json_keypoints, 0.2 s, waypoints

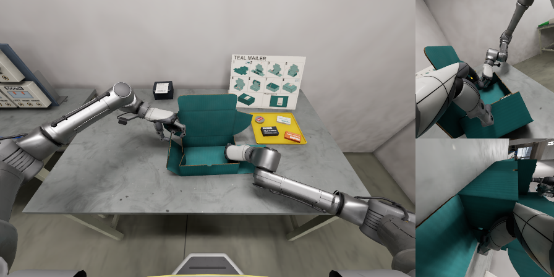R 615 -119 26, 78 -5 -63, 3 100 -5, 0, tips 17 35 121, 21 50 119, 7 49 68, -11 47 60. L 567 131 163, -24 -33 -91, -5 94 -33, 28, tips 14 -19 122, 17 -80 124, 7 -47 80, -11 -43 71. Base. Head 0 49. Camera 129 1 671, 66 0 -76, 0 -100 0
{"right": {"points": [521.6, -112.8, 101.7, 614.6, -129.3, 26.9, 615.1, -109.3, 25.9], "thumb": [17.3, 35.4, 120.9], "index": [21.0, 49.6, 119.3], "middle": [6.7, 49.1, 68.1], "ring": [-11.3, 46.8, 60.2]}, "left": {"points": [595.8, 170.6, 272.8, 565.6, 153.5, 155.4, 568.1, 107.9, 171.4], "thumb": [14.5, -19.0, 122.4], "index": [16.6, -80.2, 123.6], "middle": [6.9, -47.1, 79.9], "ring": [-10.5, -43.3, 70.9]}, "base": [0.0, 0.0, 0.000], "head": [0.000, 0.856]}

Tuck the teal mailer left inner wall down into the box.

{"right": {"points": [520.6, -111.9, 88.0, 614.7, -129.2, 14.8, 615.5, -108.5, 13.9], "thumb": [19.3, 56.6, 113.0], "index": [23.9, 36.5, 111.0], "middle": [6.6, 48.7, 67.7], "ring": [-11.3, 48.1, 61.7]}, "left": {"points": [597.0, 122.5, 270.2, 567.0, 104.1, 153.2, 569.4, 61.1, 168.3], "thumb": [15.0, -21.4, 122.4], "index": [16.1, -80.1, 123.6], "middle": [6.9, -47.3, 79.5], "ring": [-10.3, -43.6, 70.6]}, "base": [-0.1, 0.0, -0.001], "head": [0.002, 0.856]}
